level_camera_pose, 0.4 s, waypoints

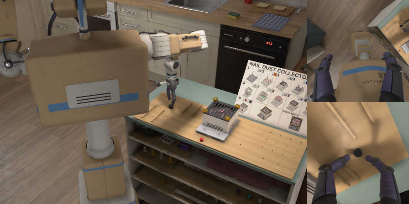R 78 1087 1607, -1 100 0, -28 0 96, 38, tips 0 -28 146, 0 27 147. L -392 589 1430, 0 100 0, 98 0 22, 126, tips 0 75 146, 0 -74 147. Base. Camera 1148, -1 56 83, 100 2 0
R520772652499600500472500596038t500500500i500500500 L402647607500600500598500522126t500500500i500500500 B500500500

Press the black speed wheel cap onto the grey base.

R520780652499600500472500596038i500499500
